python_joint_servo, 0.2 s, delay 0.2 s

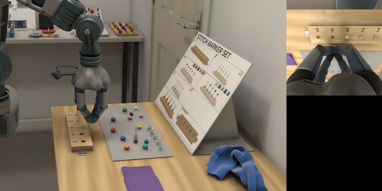R joints 75 -57 0 124 0 56 -61, 387 -250 71, 1 0 -100, 73 68 0, 0, tips 0 -7 158, 8 0 157, 0 9 158, -9 0 158. Torso joints 468. Base. Camera 204 -1452 580, 26 90 -34, 97 -26 4
arm.servo_j([1.308, -1.001, 0.004, 2.156, 0.000, 0.971, -1.060])
arm.gripper.move(0.000)
arm.move_thumb(0.000, -0.007, 0.158)
arm.move_index(0.008, 0.000, 0.157)
arm.move_middle(0.000, 0.009, 0.158)
arm.move_ring(-0.009, 0.000, 0.158)
torso.move(0.468)
base.move(0.000, 0.000, 0.000)

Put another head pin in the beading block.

arm.servo_j([1.357, -1.016, -0.049, 2.234, -0.001, 0.954, -1.093])
arm.move_thumb(0.000, -0.001, 0.155)
arm.move_index(0.000, 0.000, 0.153)
arm.move_middle(0.000, 0.001, 0.153)
arm.move_ring(0.000, 0.000, 0.154)
